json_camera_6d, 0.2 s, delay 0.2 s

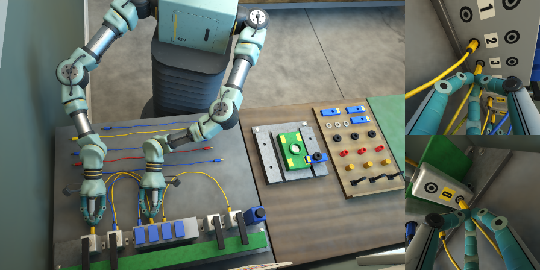R -383 298 1023, -3 100 5, -29 -5 96, 1, tips 0 -11 145, 6 1 149, -8 1 149. L -187 282 1059, -6 99 -8, 41 -5 -91, 2, tips 0 11 144, 8 -1 148, -8 -1 148. Base. Camera 1134, 13 -42 -90
{"right": {"position": [-0.383, 0.298, 1.023], "rotation": [-0.957, -0.015, -0.288, -0.287, -0.052, 0.956], "gripper": 0.001, "thumb": [0.000, -0.011, 0.145], "index": [0.006, 0.001, 0.149], "middle": [-0.008, 0.001, 0.149]}, "left": {"position": [-0.187, 0.282, 1.059], "rotation": [0.911, 0.090, 0.402, 0.407, -0.049, -0.912], "gripper": 0.002, "thumb": [0.000, 0.011, 0.144], "index": [0.008, -0.001, 0.148], "middle": [-0.008, -0.001, 0.148]}, "base": [0.000, 0.000, 0.000]}

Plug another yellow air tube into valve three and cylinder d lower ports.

{"right": {"position": [-0.382, 0.300, 1.018], "rotation": [-0.957, -0.014, -0.289, -0.288, -0.051, 0.956], "gripper": 0.005, "thumb": [0.000, -0.003, 0.141], "index": [-0.014, -0.008, 0.136], "middle": [0.012, -0.007, 0.137]}, "left": {"position": [-0.182, 0.285, 1.056], "rotation": [0.912, 0.089, 0.402, 0.407, -0.050, -0.912], "gripper": 0.007, "thumb": [0.000, 0.003, 0.140], "index": [-0.013, 0.007, 0.135], "middle": [0.013, 0.008, 0.134]}, "base": [0.000, 0.000, 0.000]}
